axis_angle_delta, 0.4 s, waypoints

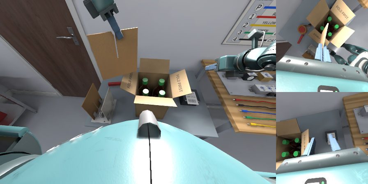R 482 -304 397, 67 6 -74, 8 -100 -1, 44. L 467 102 532, 18 -30 -94, -88 -47 -2, 2. Base. Head 5 52. Camera 104 6 683, 61 5 -79, 8 -100 0

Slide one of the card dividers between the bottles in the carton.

right position: 0.0 0.0 0.0
left position: 1.9 -14.1 -2.1; rotation: 0.00 0.01 -1.00 23.8; gripper: 0.0
base: 0.0 0.0 0.0
head: 0.1 0.0
